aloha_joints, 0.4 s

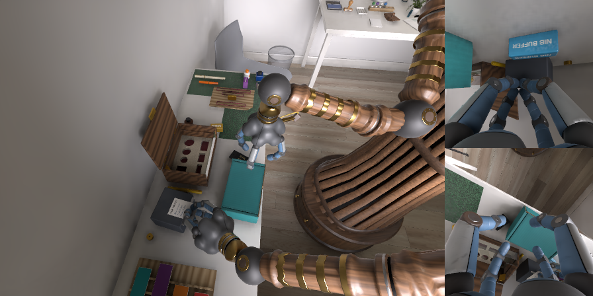R joints -67 59 71 93 -58 -106 -71, 680 29 152, 3 -1 -100, 56 83 1, 93, tips 0 -51 179, 44 0 179, 0 62 179, -44 0 179. L joints 35 83 -131 59 24 29 19, 929 191 80, 50 -71 -50, 37 70 -62, 9, tips 0 14 179, 13 0 179, -1 -15 180, -15 -1 180. Torso joints 377. Base. Camera 859 462 831, -7 -57 -82, -99 15 -2
[0.608, 1.448, -2.286, 1.028, 0.412, 0.505, 0.333, 0.05, 0.000, 0.014, 0.179, 0.013, 0.000, 0.179, -0.001, -0.015, 0.180, -0.015, -0.001, 0.180, -1.164, 1.021, 1.234, 1.615, -1.005, -1.842, -1.236, 0.48, 0.000, -0.051, 0.179, 0.044, 0.000, 0.179, 0.000, 0.062, 0.179, -0.044, 0.000, 0.179, 0.377, 0.000, 0.000, 0.000]

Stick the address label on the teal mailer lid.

[0.605, 1.445, -2.289, 1.021, 0.412, 0.508, 0.335, 0.00, 0.000, -0.004, 0.168, -0.013, 0.000, 0.161, 0.000, 0.014, 0.161, 0.013, 0.000, 0.161, -1.165, 1.042, 1.259, 1.605, -1.029, -1.820, -1.208, 0.31, 0.000, -0.035, 0.179, 0.035, 0.000, 0.179, 0.000, 0.042, 0.179, -0.034, 0.000, 0.179, 0.378, 0.000, 0.000, 0.000]
